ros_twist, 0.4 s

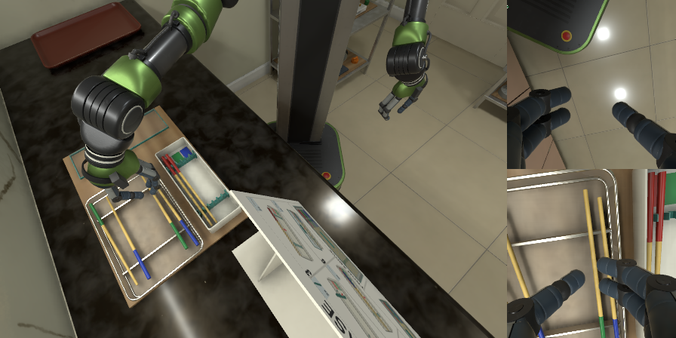R 549 -445 279, -5 5 -100, -61 79 7, 12, tips 0 -15 146, 12 14 147, -12 14 147. L 173 264 109, 0 1 -100, -34 94 1, 40, tips 0 29 146, 12 -28 147, -12 -28 147. Base. Camera 780 -157 773, -50 -7 -86, -3 100 -6

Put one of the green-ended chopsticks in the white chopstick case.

right_twist: {linear: {x: 0.001, y: -0.002, z: -0.001}, angular: {x: 0.01, y: -0.01, z: 0.02}}
right_gripper: {position: 0.012}
right_thumb: {thumb_x: 0.000, thumb_y: 0.000, thumb_z: 0.000}
right_index: {index_x: 0.000, index_y: 0.000, index_z: 0.000}
right_middle: {middle_x: 0.000, middle_y: 0.000, middle_z: 0.000}
left_twist: {linear: {x: 0.000, y: 0.000, z: 0.000}, angular: {x: 0.00, y: 0.00, z: 0.00}}
left_gripper: {position: 0.040}
left_thumb: {thumb_x: 0.000, thumb_y: 0.000, thumb_z: 0.000}
left_index: {index_x: 0.000, index_y: 0.000, index_z: 0.000}
left_middle: {middle_x: 0.000, middle_y: 0.000, middle_z: 0.000}
cmd_vel: {linear: {x: 0.000, y: 0.000}, angular: {z: 0.000}}
